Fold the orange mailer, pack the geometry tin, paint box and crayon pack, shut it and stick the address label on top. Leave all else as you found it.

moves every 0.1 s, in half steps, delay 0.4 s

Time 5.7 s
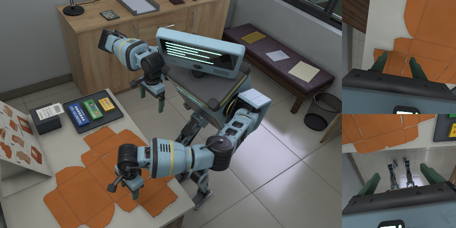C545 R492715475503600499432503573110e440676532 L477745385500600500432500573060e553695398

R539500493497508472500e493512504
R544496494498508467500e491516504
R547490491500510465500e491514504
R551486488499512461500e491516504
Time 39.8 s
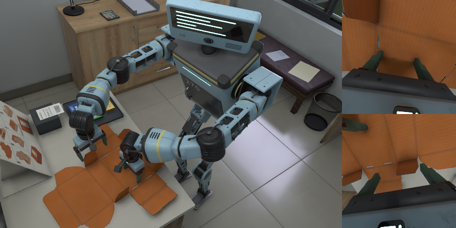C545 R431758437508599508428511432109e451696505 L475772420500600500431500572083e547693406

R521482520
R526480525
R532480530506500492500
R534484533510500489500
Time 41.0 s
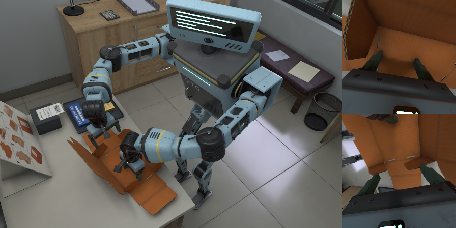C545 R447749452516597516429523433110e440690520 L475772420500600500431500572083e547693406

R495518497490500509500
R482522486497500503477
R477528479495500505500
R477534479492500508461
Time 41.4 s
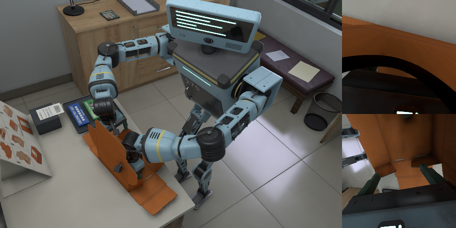C545 R452751457509599509428513432110e436689528 L475772420500600500431500572083e547693406

R482542484492500510500
R487546489492500510474
R492546494492500508500
R495542497493500506488
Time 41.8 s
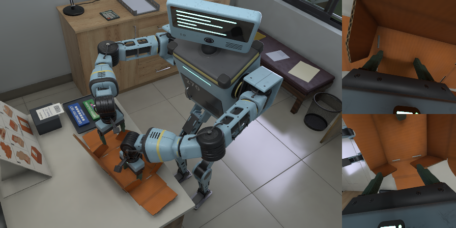C545 R449751454506600505427508432077e437689527 L475772420500600499431500572083e547693406

R496542499
R498538500500500500490
Re500508500
hold
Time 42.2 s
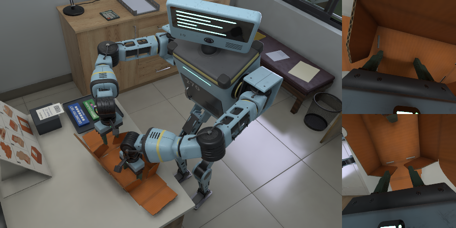C545 R447753452500600500427500432037e436690528 L475772420500600499431500572083e547693406

hold
R496530501 L502520500
R494532499 L502492500500500498477
L504450501
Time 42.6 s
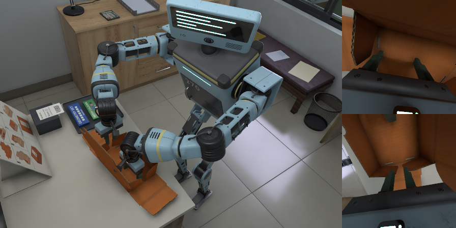C545 R447754452499600499427499432025e436690528 L475772420500600499431500572083e547693406

L503410497500500502500e514442489
R496530499 L513408485502500501500
L528428469504500501500
L548462450507500503500
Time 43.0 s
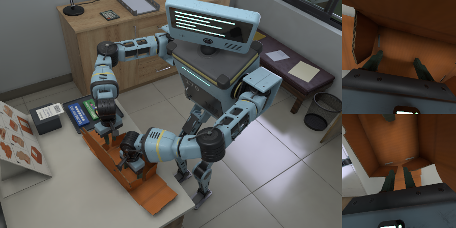C545 R447755452500600500427500432025e436690528 L476767420501600499431501572070e548691405

L562492432508500506500
L568504424508500506500e592504454
L568506424508500506500e590502462
L565516427508500506500e590508471
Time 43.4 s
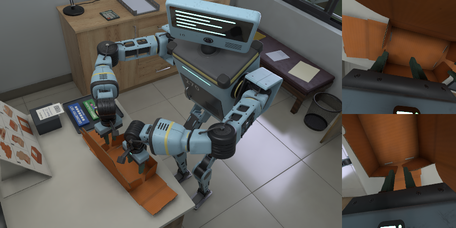C545 R447755452500600500427499432025e436690528 L483750414498600502431497572060e558681398

L563528428508500506500
L557548437508500506500
L544560451507500504500
L524564470
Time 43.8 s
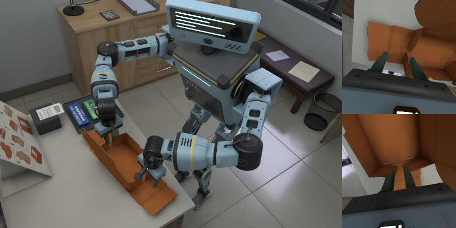C545 R447755452500600500427499432025e436690528 L498751398492599507431489572060e578682390

L504562489
L489544505
L479522517
L477496518e482490502
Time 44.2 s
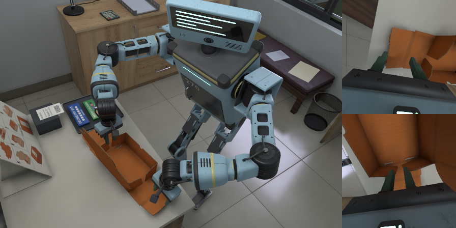C545 R447755452499600500427499432025e436689528 L509762388488599512432483571060e589690387

L479478515
L478470520502500501500
R498530499 L478474520503500503482
L479482517
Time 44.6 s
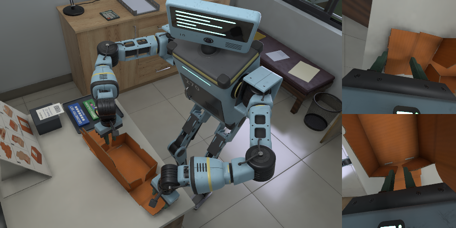C545 R447755452499600500427499432025e436690528 L507767390489599511431484571062e586691388

L483490514504502501465
L488500509
L491508504502500501478
L491506504
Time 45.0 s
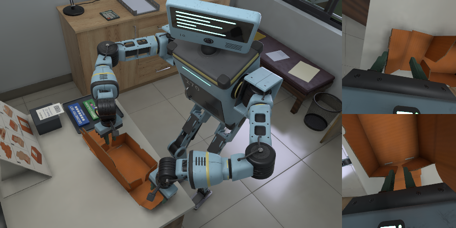C545 R447755452499600500427499432025e436690528 L504760393488599511431484571046e585688388

L491500504500500500500
hold
hold
L496504499500500500492
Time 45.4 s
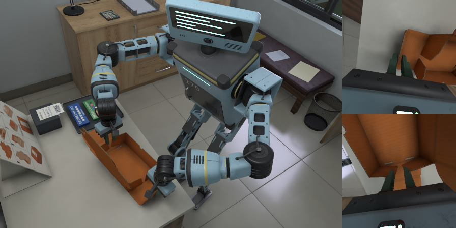C545 R447755452499600500427499432025e436690528 L502760394488598512431483571008e584689388

hold
hold
hold
hold
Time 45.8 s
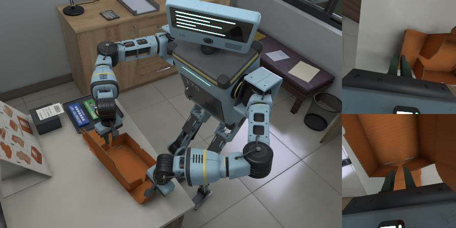C545 R447755452499600500427499432025e436690528 L502760395488599512432483571003e583688388

hold
L497506495
L495508495
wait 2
L495500497
L494480499
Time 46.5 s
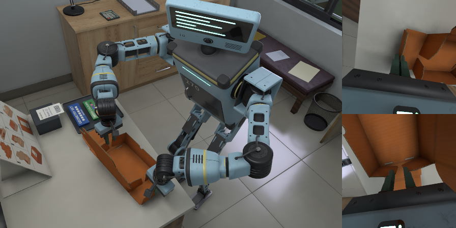C545 R447755452499600500427499432025e436690528 L502760395487598512432483571002e583689388

L489460505
L480452513e484474504
L474450521e483468506
L468456528
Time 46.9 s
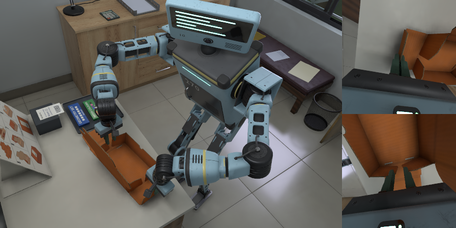C545 R447755452499600500427499432025e436690528 L501758395488599512432483571002e583688388

L464466531
L466478531
L470486528502500501522
L479496515
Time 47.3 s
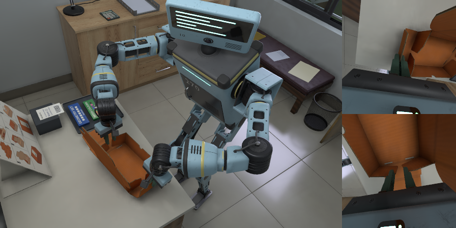C545 R447755452499600500427499432025e436690528 L497747399488599511431484571002e579682390

hold
L497502497
L502500491502500501520
L526494469516500515500
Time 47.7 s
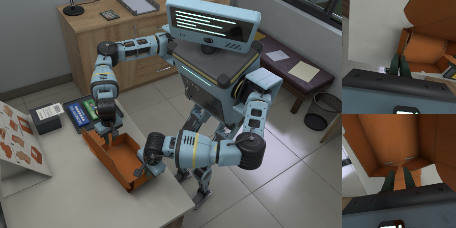C545 R447755452499600500427500432025e436690528 L491743405488599512432483571020e574681391

L550490443531500528528
L563498428534500531500e618538478
L563514428529500528500e598538489
L557534435526500525500e582544497
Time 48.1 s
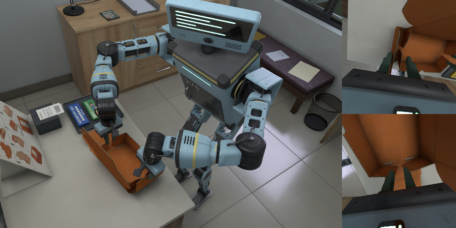C545 R447755452500600500427500432025e436690528 L494743403483597516433477570044e579682389

L546552444526500523500e558550503
L525570467524500523500e532554505
L499572494522500522500
L473556525519500518500
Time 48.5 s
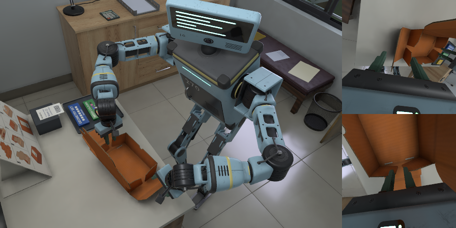C545 R447755452499600500427499432025e436690528 L508745388463585538441447561066e602691387

L451532546515500513500
L445502552510500508500
L446482552508500506500e475500498
L446476548506500507500
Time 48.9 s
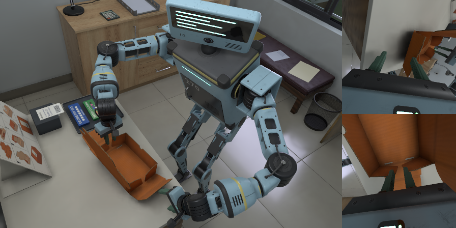C545 R447755452499600500427499432025e436690528 L509758387450570551451429550066e605703388

L442482549503500505500
L439494547497500505500
L440506543488500503500
L443516538477498499500e459480501
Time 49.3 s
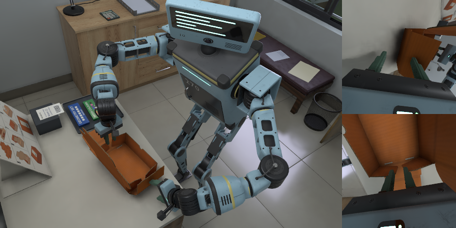C545 R447755452499600500427499432025e436690528 L498756398446563555456423545066e600704388

L450524530467496498496e455466500
L465526517457496494500
L479524507455492490496
L487520499450488487500e456424504
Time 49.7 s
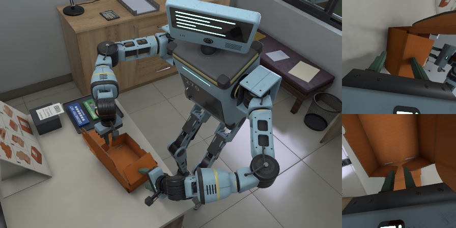C545 R447755452499600500427499432025e436690528 L486755408444567550458426552066e591703388

L493520496447486486494e445420511
L498520492445482486500
L504522489445480486490
L505522486446478490500
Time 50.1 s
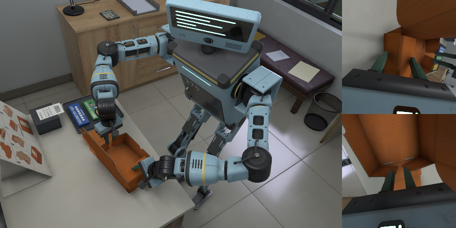C545 R447755452499600500427499432025e436690528 L481760411447582521450450571060e582691389

L507528486451476493488
L510532483464480494500
L515536478480488492490
L515536476489494490490
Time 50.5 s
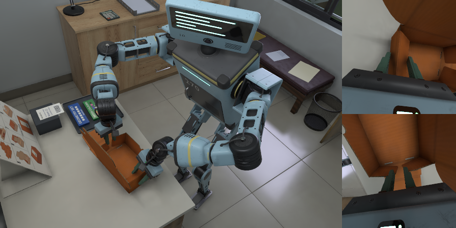C545 R447755452499600500427499432025e436690528 L482763410454586479437486577045e569682393

L513534476496494491490
L513532478500494490490
L511530479500496490490
hold
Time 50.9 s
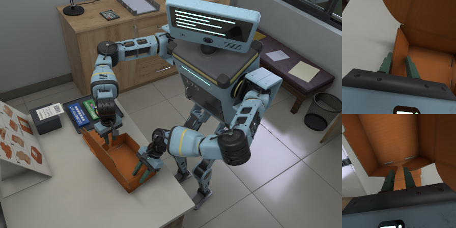C545 R447755452499600499427499432025e436690528 L482763410456580460432499573035e563683395

L511528479498496492500
L511526479498496492490
hold
L510524481500496492490
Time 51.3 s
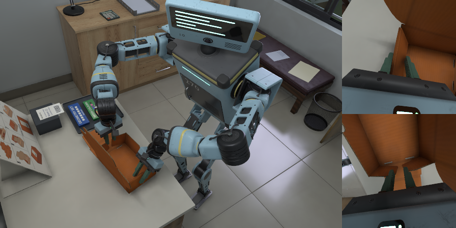C545 R447755452499600499427499432025e436690528 L482764410457581460431499573032e563683395

L510524481500496492490
L508524482498496492490
L508522484498496492490
L508522484499496494490
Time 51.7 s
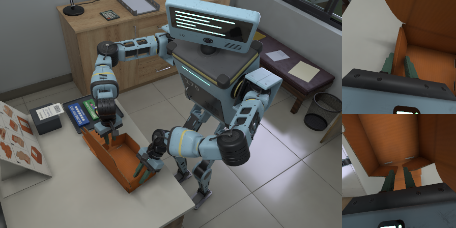C545 R447755452499600500427499432025e436690528 L483764410457581460431499573028e563683395

hold
hold
L507520484498496492490
hold
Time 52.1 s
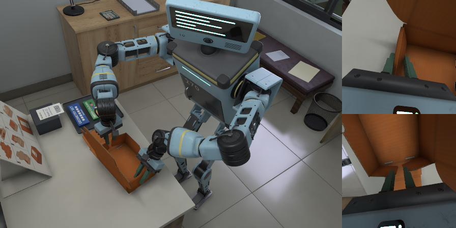C545 R447755452500600500427500432024e436690528 L483765409457581460431500572024e564684395

L505518486499496494490
L505518486499496494490
L497504497500500500490
hold
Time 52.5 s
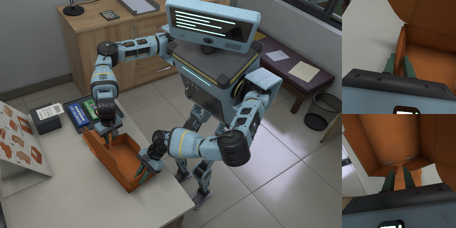C545 R447755452500600500427500432024e436690528 L483765409458581460431500572021e564684395

hold
hold
L495502497500500498492
L494502499500500500492
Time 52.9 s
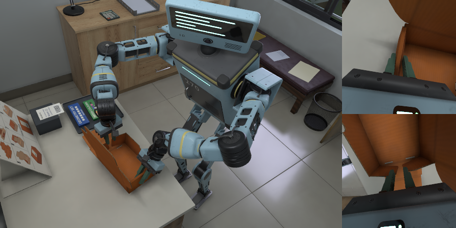C545 R447755452500600501427500432023e436690528 L483765409457581460431499572019e564684395

L492504502500500500494
L492504502500500500495
L492502502502500500520
hold
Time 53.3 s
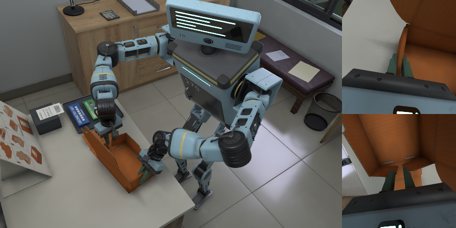C545 R447755452500600501427501432023e436690528 L484765408458581460431500572011e564684395

hold
hold
L499506494500500498500
L502508491497498497500
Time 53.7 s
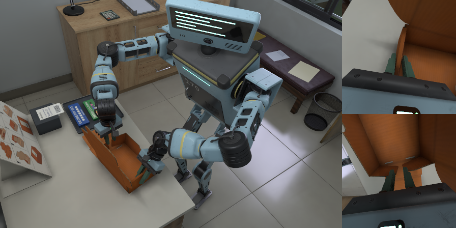C545 R447755452500600501427500432024e436690528 L483765409457581460431499572030e564684395

L504508491497496495470
L503508493499498496500
L501506494
hold
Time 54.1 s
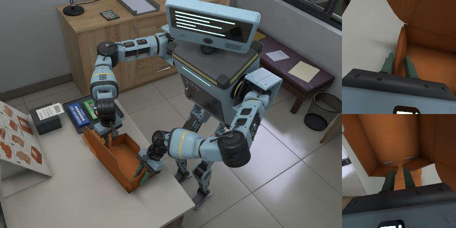C545 R447755452500600501427500432024e436690528 L483765408458581459431501572030e564684395

hold
hold
hold
hold
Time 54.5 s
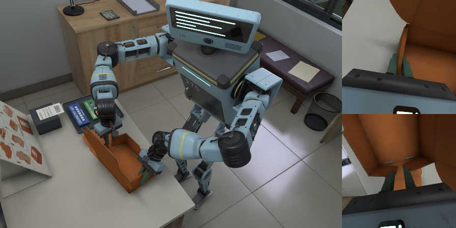C545 R447755452500600501427500432025e436690528 L484766408459582460430501572010e564684395

hold
hold
hold
hold
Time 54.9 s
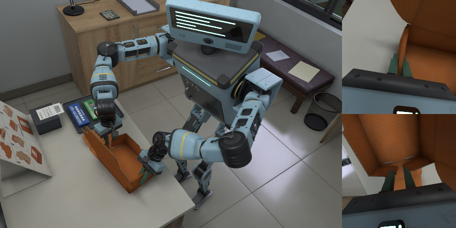C545 R447755452500600501427500432024e436690527 L484766407459582460431501572008e565684395

hold
hold
R500516498 L494516499500498498508
R498508499 L496530499
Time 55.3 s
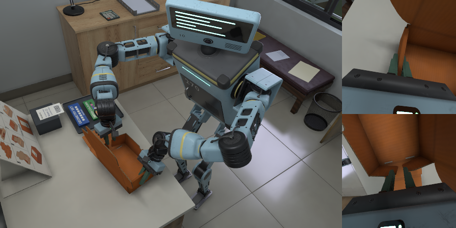C545 R447755452500600501427500432024e436690527 L484766407459582459430501572008e564684395

R500506498 L498540499500498498508e487518505
R500510498 L500546498e481520508
L500550498
L501554496
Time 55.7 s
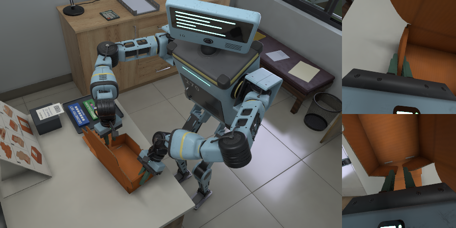C545 R446755452500600500427500432025e436690528 L484767407459582459430501572010e564685395

L499552496494500501508
L499550494
hold
hold
